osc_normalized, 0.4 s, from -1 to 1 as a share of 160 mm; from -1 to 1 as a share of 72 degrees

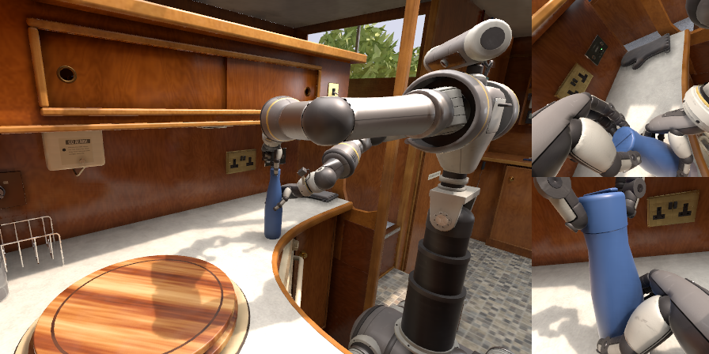R 479 321 998, 20 71 -67, 96 -26 1, 47, tips 14 10 104, 17 67 105, 4 71 105, -11 71 102, -23 67 92. L 477 315 1119, 0 -1 -100, -74 67 -1, 26, tips 16 -20 104, 21 -58 105, 4 -57 105, -9 -35 48, -18 -35 43. Camera -211 991 1345, 71 -66 -25, -67 -74 4

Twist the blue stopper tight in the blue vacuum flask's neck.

[0.000, 0.000, 0.000, 0.000, 0.000, 0.000, 0.20, 0.000, 0.000, 0.000, 0.000, 0.000, 0.000, 0.000, 0.000, 0.000, 0.000, 0.000, 0.000, 0.000, 0.000, 0.000, 0.000, 0.000, 0.000, 0.000, 0.001, -0.075, 0.72, -0.009, 0.004, -0.006, 0.000, 0.000, 0.000, 0.000, 0.000, 0.000, 0.000, 0.000, 0.000, 0.000, 0.000, 0.000]
